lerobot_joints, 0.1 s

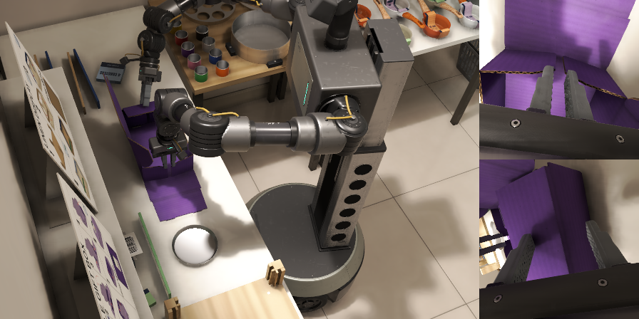R joints 73 45 -83 87 -45 16 -52, 605 -185 88, 19 71 -68, 15 -70 -70, 63. L joints 99 6 -115 87 -66 11 93, 541 77 79, 1 1 -100, 98 22 1, 15. Torso joints 714. Base. Camera 580 1294 1675, -13 -60 -79, -99 14 6
{"right_j1.pos": 72.8, "right_j2.pos": 44.8, "right_j3.pos": -82.9, "right_j4.pos": 86.9, "right_j5.pos": -45.2, "right_j6.pos": 15.6, "right_j7.pos": -52.0, "right_grip.pos": 58, "left_j1.pos": 99.5, "left_j2.pos": 6.4, "left_j3.pos": -115.5, "left_j4.pos": 86.8, "left_j5.pos": -66.4, "left_j6.pos": 10.5, "left_j7.pos": 93.2, "left_grip.pos": 14, "t1.pos": 713.6, "forward.pos": 0.0, "left.pos": 0.0, "turn_left.pos": 0.0}

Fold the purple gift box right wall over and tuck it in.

{"right_j1.pos": 74.3, "right_j2.pos": 42.4, "right_j3.pos": -84.0, "right_j4.pos": 88.7, "right_j5.pos": -47.1, "right_j6.pos": 10.4, "right_j7.pos": -50.6, "right_grip.pos": 55, "left_j1.pos": 98.2, "left_j2.pos": 6.2, "left_j3.pos": -116.1, "left_j4.pos": 85.6, "left_j5.pos": -65.6, "left_j6.pos": 10.3, "left_j7.pos": 92.4, "left_grip.pos": 16, "t1.pos": 712.6, "forward.pos": -0.1, "left.pos": 0.0, "turn_left.pos": 0.0}
